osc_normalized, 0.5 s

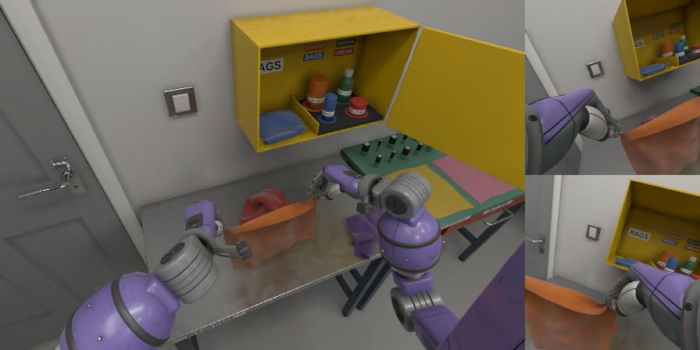R 552 -191 300, 29 34 -89, 95 0 31, 0, tips 13 48 123, 21 56 125, 4 56 125, -12 49 119. L 553 54 302, 29 -34 -89, -95 1 -31, 0, tips 12 -44 124, 21 -48 125, 5 -49 124, -13 -47 122. Base. Camera 184 116 824, 65 -29 -70, -38 -92 2

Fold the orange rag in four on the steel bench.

[0.000, 0.000, 0.000, 0.000, 0.000, 0.000, 0.99, 0.000, 0.000, 0.000, 0.000, 0.000, 0.000, 0.000, 0.000, 0.000, 0.000, 0.000, 0.000, 0.000, 0.000, 0.000, 0.000, 0.000, 0.000, 1.00, 0.000, 0.000, 0.000, 0.000, 0.000, 0.000, 0.000, 0.000, 0.000, 0.000, 0.000, 0.000, 0.065, 0.452, -0.004]
